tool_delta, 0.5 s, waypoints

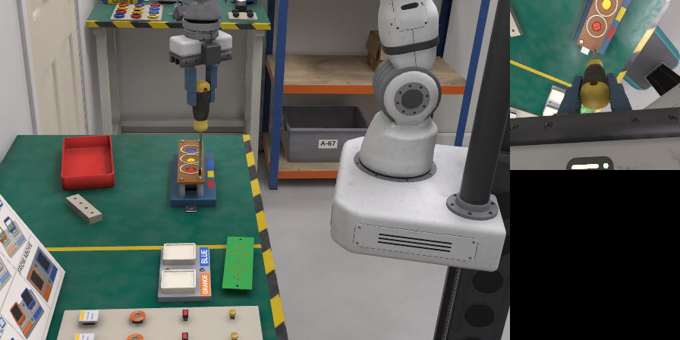R -88 454 1206, -1 100 0, 81 1 58, 31. Base. Camera 691, 2 45 89, 100 -4 0

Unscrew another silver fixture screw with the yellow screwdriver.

R508506489500500526469 B500500500
